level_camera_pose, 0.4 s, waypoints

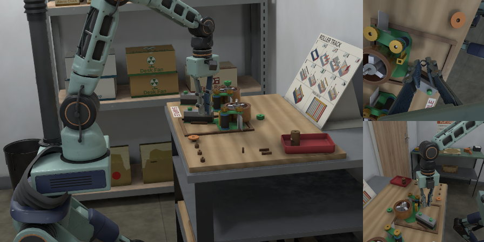R 53 528 1753, 0 100 0, -80 0 -60, 15. Base. Camera 614, -2 31 95, 100 5 0
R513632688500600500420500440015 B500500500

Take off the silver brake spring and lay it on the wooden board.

R513644688500600500420500440012
